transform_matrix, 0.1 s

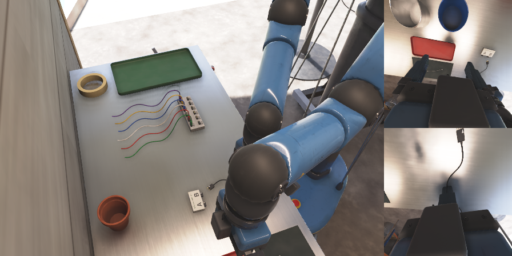R 462 217 13, 0 0 -100, 20 -98 0, 1. L 627 398 161, 7 2 -100, -11 -99 -3, 92. Camera 778 559 729, -26 -59 -76, -91 41 0
right matrix: 0.980 0.200 0.003 0.462 0.200 -0.980 0.002 0.217 0.003 -0.001 -1.000 0.013; gripper: 0.001
left matrix: 0.992 -0.107 0.065 0.627 -0.108 -0.994 0.022 0.398 0.062 -0.029 -0.998 0.161; gripper: 0.092

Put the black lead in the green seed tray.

right matrix: 0.980 0.200 0.004 0.463 0.200 -0.980 0.003 0.214 0.004 -0.002 -1.000 0.032; gripper: 0.000
left matrix: 0.992 -0.107 0.065 0.627 -0.108 -0.994 0.022 0.398 0.062 -0.028 -0.998 0.161
